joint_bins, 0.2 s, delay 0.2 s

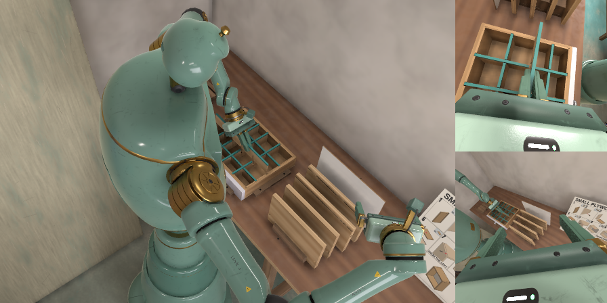R joints 54 69 -27 92 -88 99 -78, 458 -334 570, 28 79 -55, 94 -34 -1, 110. L joints 44 65 -107 102 -10 -1 -126, 289 249 101, 31 -58 -76, -88 -47 0, 5. Torso joints 529. Base. Camera -49 -840 1566, 14 59 -80, 98 -18 4

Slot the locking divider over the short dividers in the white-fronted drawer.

128 128 128 128 128 128 128 255 132 126 123 125 128 132 128 0 128 128 128 128
